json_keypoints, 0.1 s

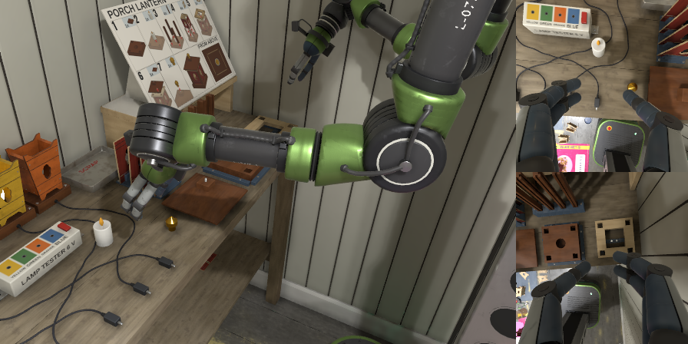R 540 -260 232, 42 6 -91, 14 -99 0, 32, tips 0 -25 145, 12 24 147, -12 24 147. L 526 317 149, 42 6 -91, 14 -99 -1, 60, tips 0 39 146, 12 -38 146, -12 -38 146. Base. Camera -4 774 668, 44 -71 -55, -83 -56 6
{"right": {"points": [490.2, -267.5, 340.4, 536.6, -234.4, 231.7, 544.0, -285.3, 231.5], "thumb": [0.0, -24.9, 145.1], "index": [11.5, 23.8, 146.5], "middle": [-11.5, 23.8, 146.5]}, "left": {"points": [475.9, 309.0, 257.8, 531.6, 276.9, 148.8, 520.5, 356.3, 149.2], "thumb": [0.0, 39.4, 145.5], "index": [11.5, -37.8, 146.5], "middle": [-11.5, -37.8, 146.5]}, "base": [0.0, 0.0, 0.000]}

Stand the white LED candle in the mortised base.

{"right": {"points": [488.7, -268.3, 341.1, 535.0, -234.8, 232.4, 542.5, -286.3, 232.2], "thumb": [0.0, -25.1, 145.2], "index": [11.5, 24.1, 146.6], "middle": [-11.5, 24.1, 146.6]}, "left": {"points": [474.4, 308.3, 258.7, 530.2, 276.1, 149.8, 519.0, 355.7, 150.2], "thumb": [0.0, 39.3, 145.0], "index": [11.5, -38.9, 146.5], "middle": [-11.5, -38.9, 146.5]}, "base": [9.1, 2.3, 0.000]}
